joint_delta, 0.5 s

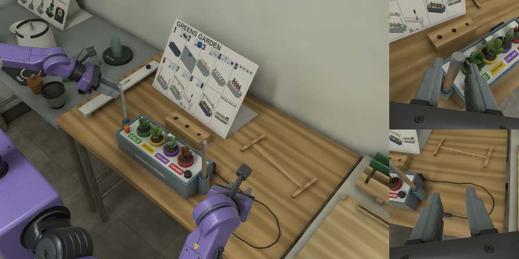R joints 134 107 81 120 76 88 -31, 453 -425 308, 73 30 -62, 37 -93 0, 32. L joints 151 70 39 130 85 39 8, 508 164 231, 60 -52 -60, -65 -76 0, 32. Torso joints 648. Base. Camera -16 -757 1133, 47 49 -73, 72 -70 0

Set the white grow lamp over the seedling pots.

R500501500500500500500500 L498665493520327629505517 B500500500
